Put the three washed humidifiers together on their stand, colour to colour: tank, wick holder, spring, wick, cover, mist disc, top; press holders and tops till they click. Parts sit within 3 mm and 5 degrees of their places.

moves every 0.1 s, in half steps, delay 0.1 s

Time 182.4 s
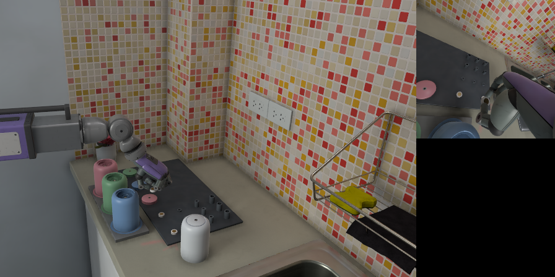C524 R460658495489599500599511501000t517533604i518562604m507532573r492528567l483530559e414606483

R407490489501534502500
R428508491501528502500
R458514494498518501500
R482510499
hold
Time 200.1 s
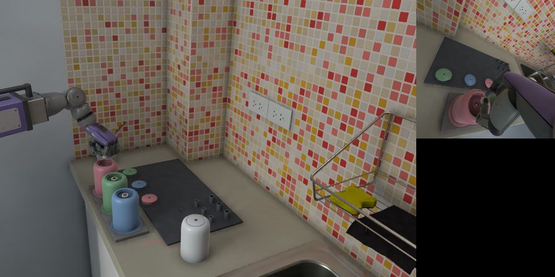C524 R418658542488599500599512498000t518533604i519562604m507533572r492528567l484531559e379606520

hold
hold
hold
R499512496
R499522496
R499524496
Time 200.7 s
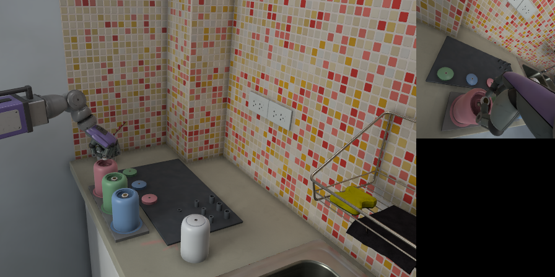C524 R418660541488599500599512499000t518533604i519562604m507533572r492528567l484531559e379608520

R499518498i500498499
R499510498t500501500i500499500r500500499
Rt500499500i500501500r500500499l500500501
Rr500500499l499500500
Rt500499500i500501500r499500500l501500500
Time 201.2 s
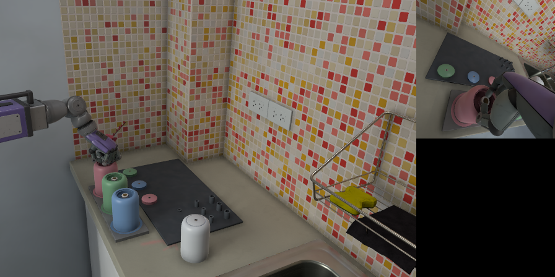C524 R418663541488599500599512498001t518532605i519563604m507533572r492528567l483531559e379610520

Rt500498500i500501500r499500500l501500500
Rt500497500i500502501m500500501r500500501l501500501
Rm500501507r500501504l499501504
Ri499502501m500502509r500502505l499500505
Ri499501500m500503509r500501505l499501509
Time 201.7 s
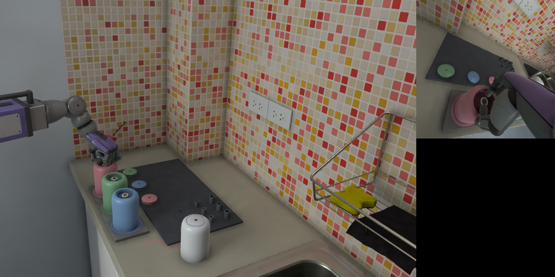C524 R418663541488599500599512498005t518529604i519565605m507533576r492529569l483531560e379610520

Rm500502508r500500505
Rm500501503r500500504l500501504
Rm500501503r500501503l500501502
R500500497m500501502l500501502
Rr499501502
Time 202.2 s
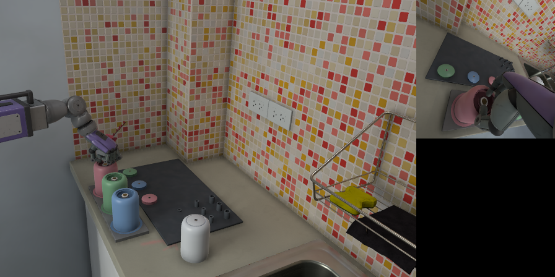C524 R418663541488599500599512498007t518529604i518566605m507536585r492530577l482532568e379610520

Rl500500502
R500500497
hold
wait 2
R501472502502496499500
R506450511500492497500
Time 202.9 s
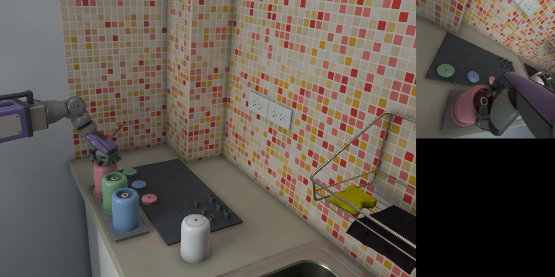C524 R418662541488599500599512499007t518529604i518566605m507536586r491531578l481532570e379609519

R518462541501482494500
R531492572502470493500
R538518589502464493500
R538530592504462492500
R539540593503464490500
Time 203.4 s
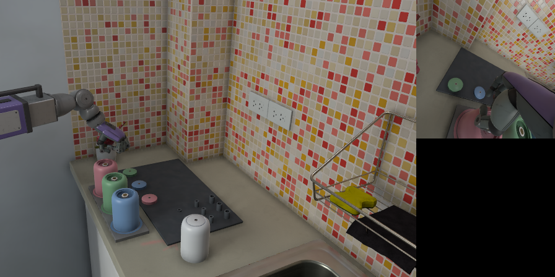C524 R425660558493600499597507523007t518529604i518566605m507536586r491531578l481532570e385608530

R538550592504468492500
R533568578502472493500
R524580557504476495500
R514578532504480495500
R505564514504484495500
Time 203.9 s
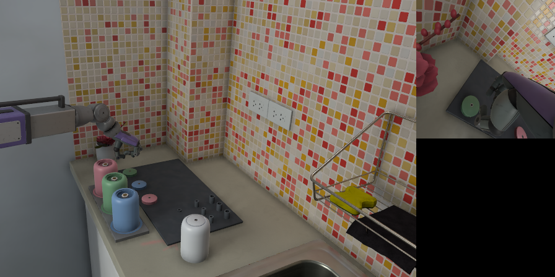C524 R432677575499600499589502545007t518529604i518566605m507536586r491531578l481532570e393623541

R501538502
R499516498
hold
hold
R500498497
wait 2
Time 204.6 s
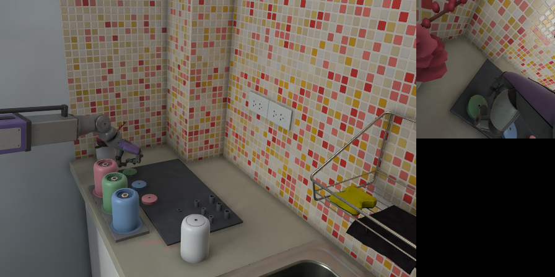C524 R433682575500600500588500548007t518529604i518566605m507536586r491531578l481532570e393628540

R500496497
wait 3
Rt500500501i500502502m499501501
Rt501494507i499510509m499506511
Rt500481515i500522515m498521528
Rt500469516i503531512m498550535
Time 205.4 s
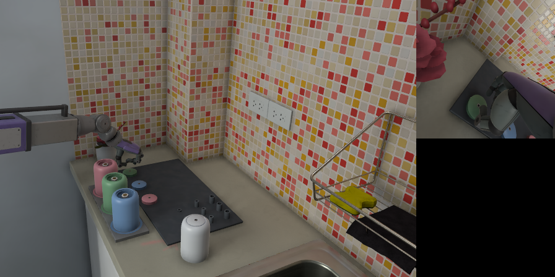C524 R433682575500600500588500548015t518525609i517572611m506539593r491531578l481532570e393628540

Rt499469510i506524505m501559525
Rt499479503m502545509
Rt499490500i504506499m502525500
Rt499496500i502504499
Rt498499500m500504499
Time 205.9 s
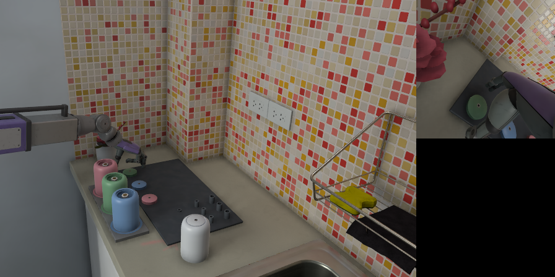C524 R433682575500600500588500548093t517491622i523602620m506603623r491531578l481532570e393628540

Rt498504499i500496501m500496499
R499502498t499508500i500492503m500492500
R499504498t499510500i500490503m500489500
R500508500t500511500i500492502m500489500
R500508500t500510500i500496501m500495500
